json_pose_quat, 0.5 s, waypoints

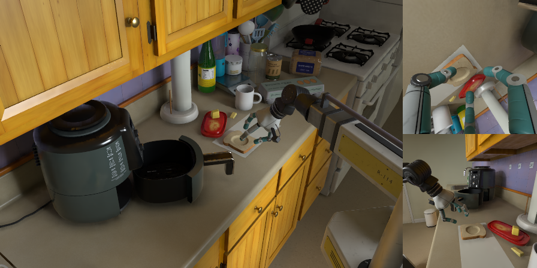R 630 280 82, 31 50 -81, 29 76 58, 59, tips 0 -37 147, 32 19 147, -33 19 147. Camera -451 610 881, 81 -11 -58, -14 -99 0
{"arm": {"position": [0.630, 0.280, 0.082], "rotation": [0.106, 0.188, 0.932, 0.291], "gripper": 0.059, "thumb": [0.000, -0.037, 0.147], "index": [0.032, 0.019, 0.147], "middle": [-0.033, 0.019, 0.147]}}

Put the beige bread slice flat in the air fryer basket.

{"arm": {"position": [0.701, 0.264, 0.042], "rotation": [0.058, 0.165, 0.980, 0.100], "gripper": 0.052, "thumb": [0.000, -0.035, 0.146], "index": [0.030, 0.017, 0.146], "middle": [-0.030, 0.017, 0.146]}}
